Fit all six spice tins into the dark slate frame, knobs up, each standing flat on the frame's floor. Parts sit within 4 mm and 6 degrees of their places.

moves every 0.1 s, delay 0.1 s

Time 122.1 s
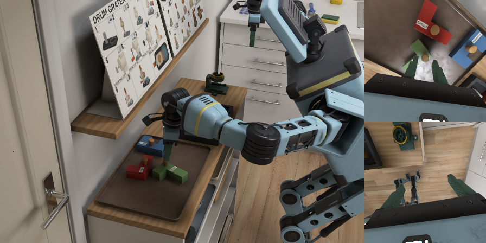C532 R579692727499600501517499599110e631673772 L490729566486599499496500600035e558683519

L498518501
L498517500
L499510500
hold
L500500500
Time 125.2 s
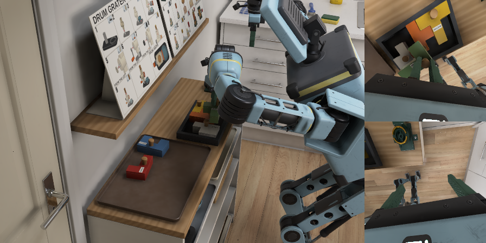C532 R579692727499600501517499599110e631673772 L539720645494599512589500546019e544673562

L509512514501506500500
L503514504500502500500
L500510500
hold
L500501500
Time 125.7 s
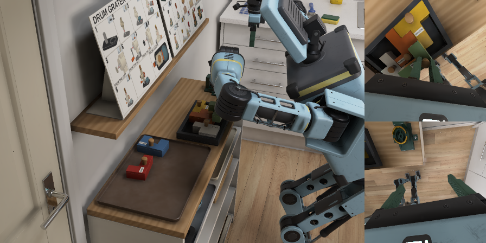C532 R579692727499600501517499599110e631674772 L542726650495599513592500538019e543676566

hold
hold
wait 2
L499501498500499500500
L499503497500498500500
L500506498
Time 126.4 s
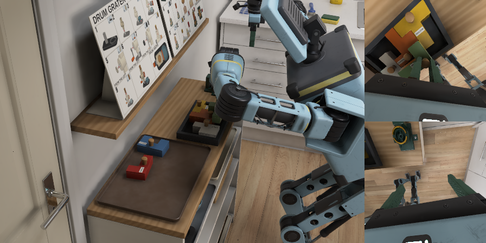C532 R579692727499600501517499599110e631674772 L542727649495599513592500540019e543677565

L500507499
L499508500
L499508500
L500508500e500500499
L500509500
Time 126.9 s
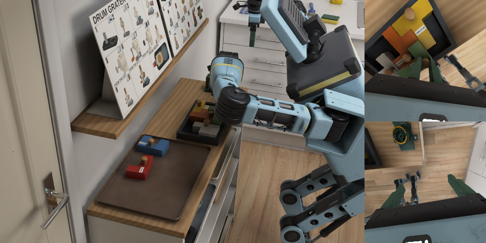C532 R579692727499600501517499599110e631674772 L542731649495599513592500540019e542679565

L500510499
L501511499500501500500
L500508499
L500505499
hold
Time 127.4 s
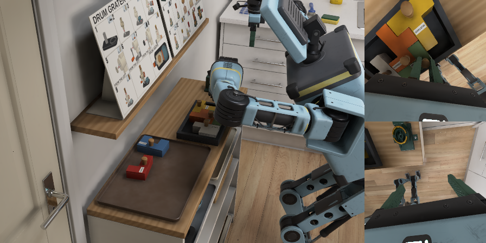C532 R579692727499600501517499599110e631674772 L542736649495599513592500539019e542681564

L500501500
hold
hold
L500501500500500500516
hold
hold
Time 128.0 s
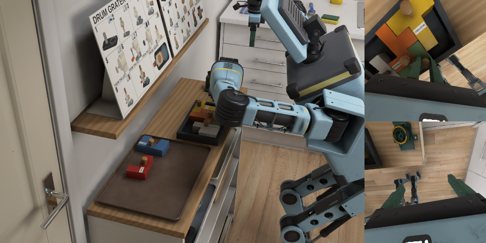C532 R579692727499600501517499599110e631674772 L542736649494599513592500539035e542681564

hold
L500494499
L501485498
L494480492501498500500
L481480481502494501500
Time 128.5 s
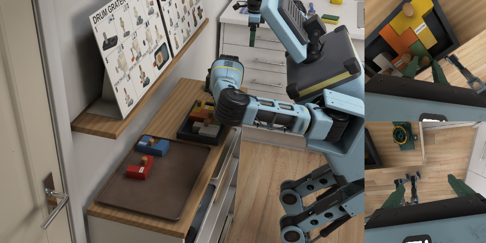C532 R580692727499600501517499599110e631674772 L541731647494599513592500540035e542679562

L467485471504487502500
L457494465506479503500e507500462
L451499463507474505500e509502460
L450498462507472507500e510502464
L449498460507471508500e510503469
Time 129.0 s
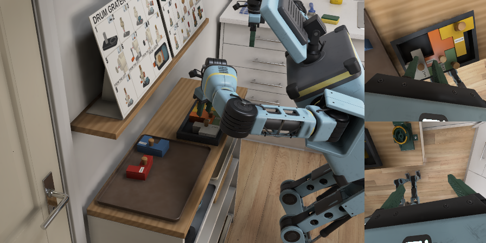C532 R579692727499600501517499599110e631674772 L518727629480596519569500573035e547679543

L449497460506471508500e510504472
L450499460505471509500e508505479
L449501459504471510500e506503486
L452503460502472509500
L457505463501475509500
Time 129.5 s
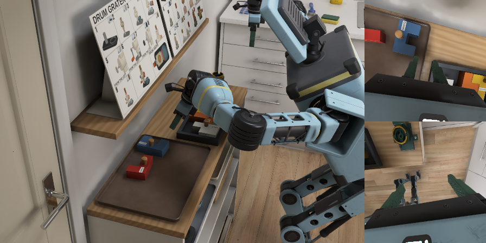C532 R580692727499600501517499599110e631674772 L490726606456589509520500598035e551681532

L465505470501480508500
L475504479500485506500
L485501488500491503500
L494500496
hold
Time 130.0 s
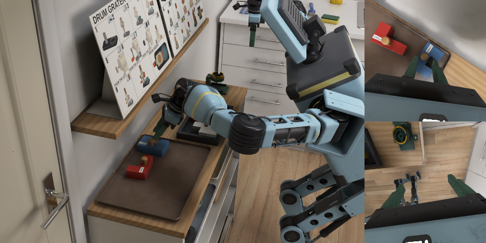C532 R579692727499600501517499599110e631674772 L478728595447585498496500600035e550683532

hold
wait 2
L496507500
L491515499e498503503
L489519499
L490517499
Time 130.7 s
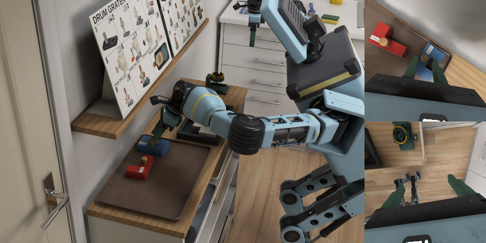C532 R579692727499600501517499599110e631674772 L476732595447585498496500600035e549685533

L494511499
hold
hold
hold
L500499500500500501464
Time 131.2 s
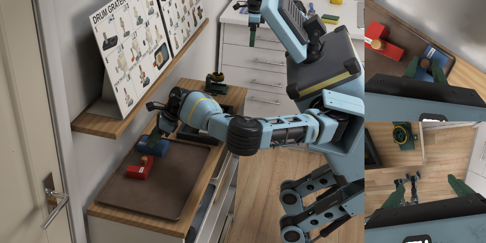C532 R580692727499600501517499599110e631674772 L474736595447585498496500600035e549686534

hold
L500500500
hold
L501496500
L504487499
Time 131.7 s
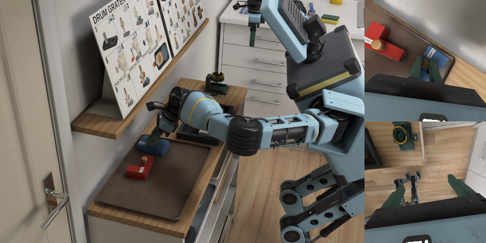C532 R579692727499600501517499599110e631674772 L474735595447585498496500600020e549686534

L508475499500501500500
L513463500500502500500
L520463510500508500500
L527474527500518500500e505487496
L529487536500527499500e503494497
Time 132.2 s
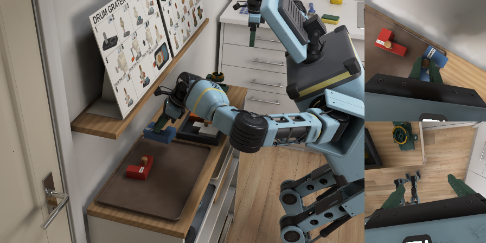C532 R580692727499600501517499599110e631674772 L483720600447585506511500599020e552680531

L526495535500532499500e502501496
L523501530500534500500e501505496
L522501529500535500500e501507495
L522501529500535500500e498509500
L522502529501535500500e496509504
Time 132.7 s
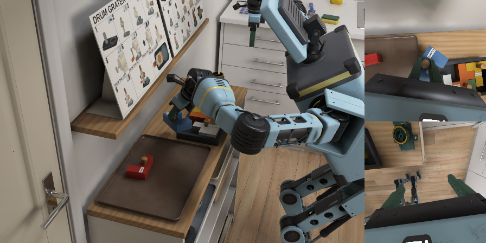C532 R579692727499600501517499599110e631674772 L496719618461585536568500573020e552682529

L522503528501535500500e495507507
L522504527500534500500
L521505524500530500500
L517505519500525500500
L512508513500519500500
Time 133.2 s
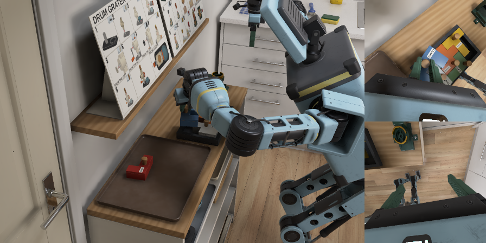C532 R579692727499600501517499599110e631674772 L507721631488585552597500523020e548687535

L508511508500512500500
L505509504500506500500
L502505502500503500500
L501501501
hold
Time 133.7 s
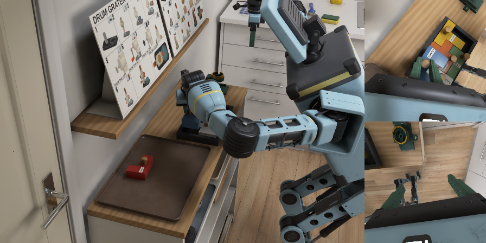C532 R579692727499600501517499599110e631674772 L510725634495585553600500510020e547690537

L500500500
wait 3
L500501499
L499502499501501500500
L499505499
L500508500
L501508500
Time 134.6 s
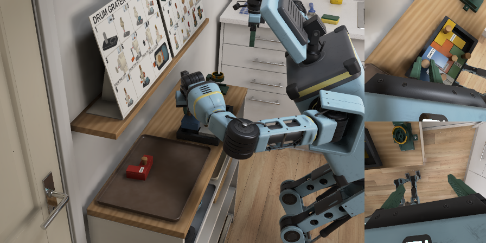C532 R579692727499600501517499599110e631674772 L509727634495584553600500509020e547692536

L501507500
L501508500
L501510500
L500511500e500501500
L500510500
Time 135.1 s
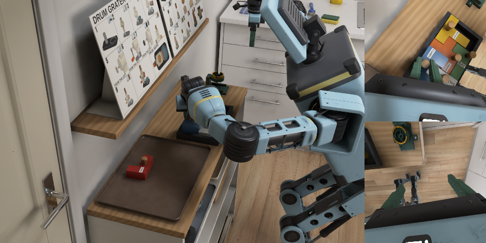C532 R579692727499600501517499599110e631674772 L510732634495585553600500509020e547693536

L500507500
L500506500
hold
hold
hold
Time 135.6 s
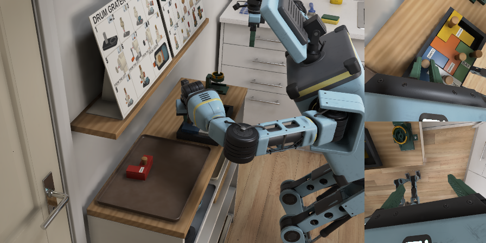C532 R580692727499600501517499599110e631674772 L510735634495584553600500509020e547694536

hold
L500501500500500500516
hold
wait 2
L500496497
L501489493
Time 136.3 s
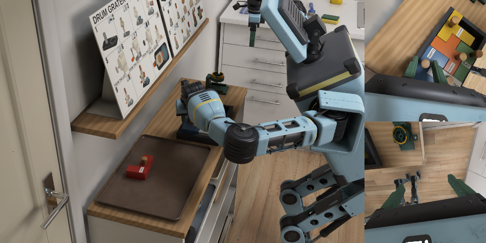C532 R579692727499600501517499599110e631674772 L510735634495584553600500509036e547694535

L498482484500499500500
L494478474500498500500
L486482463499495500500
L477492455498490500500e514496476
L471499450498486499500e514495478
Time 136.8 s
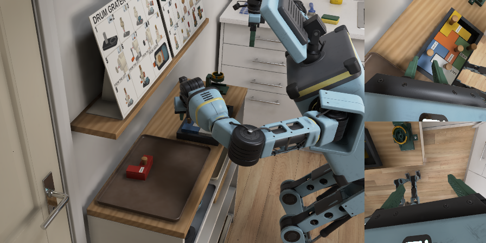C532 R580692727499600501517499599110e631674772 L506726620492585552599500515036e553691525

L469499448498484499500
L468498448498483500500
L469500449497483499500
L469500449497482499500
L468501449497482499500e508497491
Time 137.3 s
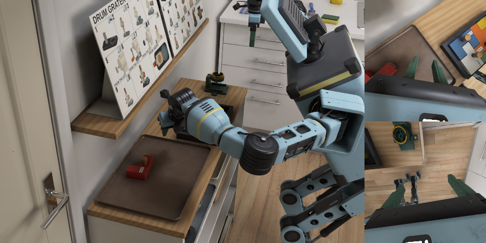C532 R579692727499600501517499599110e631673772 L489726591478587544589499545036e559691517

L470504451498484499500e504497495
L474506457498485499500e504499496
L479506466498488500500
L484504476498492500500
L490502486499495500500
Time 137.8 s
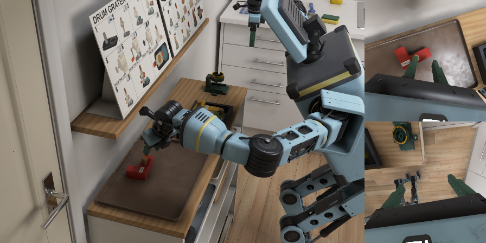C532 R579692727499600501517499599110e631674772 L475728568469589534574500567036e560691515

hold
L499500499
hold
hold
L500500501
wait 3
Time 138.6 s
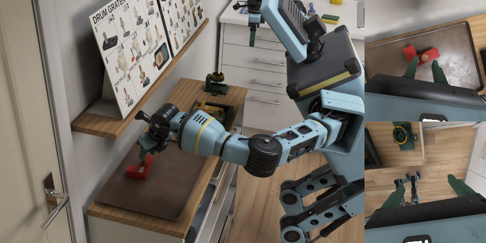C532 R579692727499600501517499599110e631674772 L473728566468589533572500569036e560691515

L498507502
L495515505
L494518506
L494517506
L496510504
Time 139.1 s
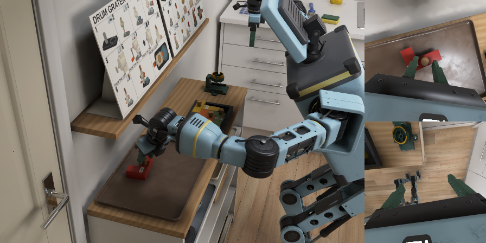C532 R579692727499600501517499599110e631674772 L471735568468589533572500569036e558694518

hold
L500500500
hold
L500500500500500500464
hold
hold
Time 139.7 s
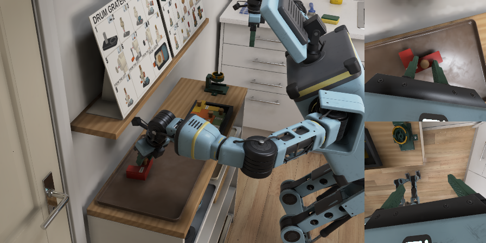C532 R579692727499600501517499599110e631674772 L470736569468589533572500569024e558694518

hold
hold
hold
Le500505500
hold
L501498500e500508500
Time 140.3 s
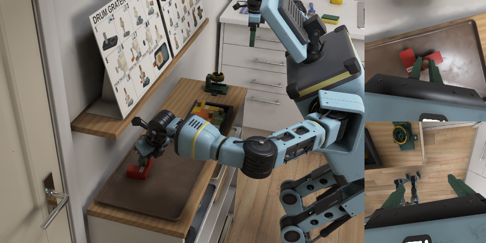C532 R579692727499600501517499599110e631674772 L470736569468589533572500569019e558695518

L506490498e503506496
L512480497
L515465499500499500500
L518459509500497500500
L523469528500492500500
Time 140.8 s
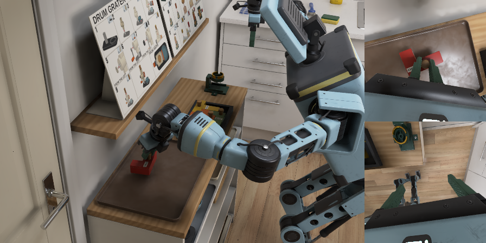C532 R579692727499600501517499599110e631674772 L476725568468589532571500570019e560693515

L528484545500487499500
L531494552500482499500e494491508
L532499552501478500500e491489515
L532500551501477500500
L532500551501477499500
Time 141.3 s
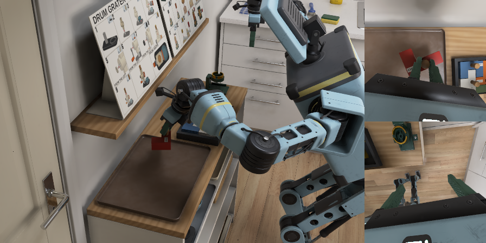C532 R580692727499600501517499599110e631674772 L492719593459589520545500589019e556688522

L533501551500477499500
L533501552500477500500e478486547
L533501552500477500500e481478554
L532500551501477500500e484481559
L533500551501476499500e487487566
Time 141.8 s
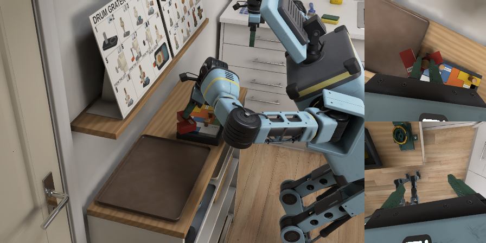C532 R579692727499600501517499599110e631674772 L509719622454589501503501600019e545680548

L533500552500476500500e491494570
L533500552500477500500
L533500552501477500500
L533500551501477500500
L532501549500478500500
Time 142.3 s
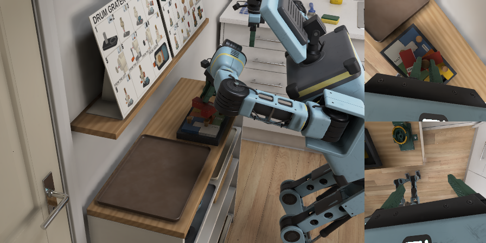C532 R579692727499600501517499599110e631674772 L528719650459589482459500591019e544678587

L526503541500482501500e518500556
L519507530500487501500e515501537
L510513514501494500500e508498517
L503515503e502498504
L499510499e500497499
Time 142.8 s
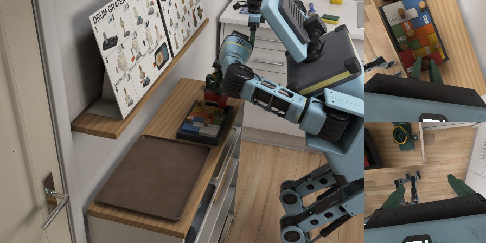C532 R580692727499600501517499599110e631674772 L538724667464589472438500579019e550678605

L499504500500500500500
hold
hold
hold
hold
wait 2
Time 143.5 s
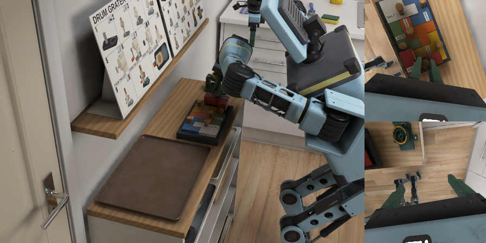C532 R579692727499600501517499599110e631674772 L538725666464589472438500579019e551677605

Le498509501
Le497515502
L500500500e497516501
L501500501e499509503
L502502502499499500500e502499503
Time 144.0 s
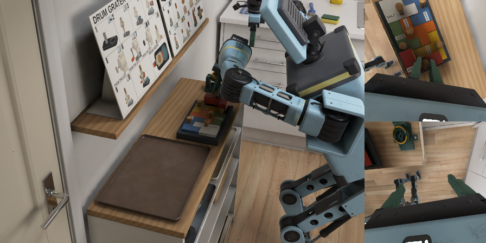C532 R579691727499600501517499599110e631673772 L538725667464589472438500579019e549683605

L502506501e502496502
L501508500e501497501
L499507499e501494500
L499507499e500497499
L499508499e500498500
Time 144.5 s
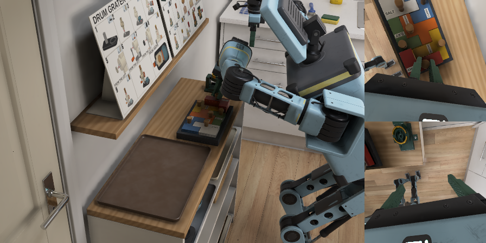C532 R580692727499600501517499599110e631674772 L538729667464589471437501578019e550681606

L500510500e501496500
L500511500
L501510501
L501509500
L500506500
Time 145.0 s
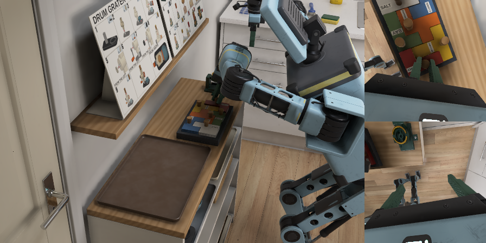C532 R579692727499600501517499599110e631674772 L539735667464589471438501578019e550682606

hold
L500501500
hold
hold
L500501500500500500516
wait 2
